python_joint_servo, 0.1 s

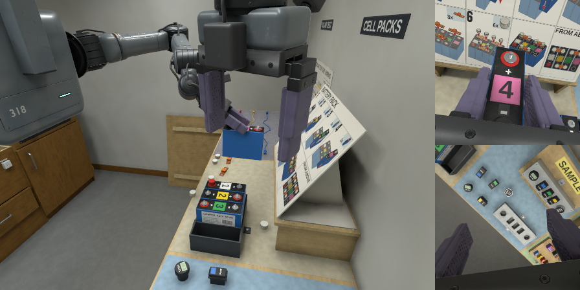R joints 133 12 -139 62 -78 56 -110, 603 -217 453, 2 6 -100, 85 -53 -2, 94. L joints 100 57 -108 127 -51 -52 -36, 557 228 276, 83 0 -56, -1 -100 -1, 45. Torso joints 774. Base. Camera 621 -468 563, -19 87 -45, 98 20 -2
right.servo_j([2.330, 0.215, -2.420, 1.079, -1.355, 0.970, -1.924])
right.gripper.move(0.094)
left.servo_j([1.751, 0.992, -1.890, 2.220, -0.884, -0.903, -0.623])
left.gripper.move(0.045)
torso.move(0.774)
base.move(0.000, 0.000, 0.000)

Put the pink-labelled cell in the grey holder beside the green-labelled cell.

right.servo_j([2.327, 0.218, -2.417, 1.081, -1.352, 0.965, -1.920])
left.servo_j([1.780, 0.757, -1.870, 2.221, -1.166, -0.949, -0.232])
left.gripper.move(0.034)
torso.move(0.776)
